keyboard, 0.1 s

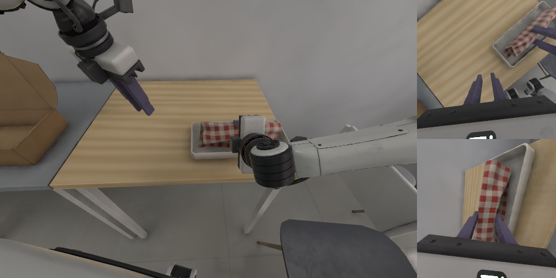R 91 355 362, -4 54 84, 2 84 -54, 48. L -171 252 350, 14 96 25, 87 1 -50, 26. Base. Camera 432, 0 73 68, 100 0 0

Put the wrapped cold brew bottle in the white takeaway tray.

R> a1 f6 w9 x13
